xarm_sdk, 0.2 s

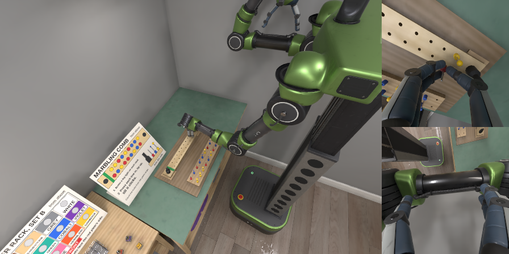R 260 -220 1526, 0 0 -100, 100 0 0, 126, tips 0 -75 146, 12 74 147, -12 74 147. L 604 133 871, -1 0 -100, 50 -86 -1, 1, tips 0 10 145, 12 -8 146, -12 -10 147. Base. Camera 77 759 1898, 42 -50 -76, -83 -55 -9
right.set_servo_cartesian([260.2, -219.5, 1525.6, -179.9, 0.1, 90.0])
right.set_gripper_position(850)
right.move_thumb(0.0, -74.8, 145.6)
right.move_index(11.5, 73.6, 146.7)
right.move_middle(-11.5, 73.6, 146.7)
left.set_servo_cartesian([603.9, 132.5, 871.2, -179.7, 0.2, 30.1])
left.set_gripper_position(9)
left.move_thumb(0.0, 9.7, 145.1)
left.move_index(11.5, -8.0, 146.2)
left.move_middle(-11.5, -9.6, 146.8)
base.move(0.0, 0.0, 0.0)

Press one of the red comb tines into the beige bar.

right.set_servo_cartesian([259.8, -219.6, 1525.6, -179.9, 0.0, 90.0])
left.set_servo_cartesian([603.9, 131.9, 863.5, -179.8, 0.0, 30.2])
left.set_gripper_position(0)
left.move_thumb(0.0, 6.0, 143.6)
left.move_index(11.5, -5.3, 145.3)
left.move_middle(-11.5, -4.7, 144.9)
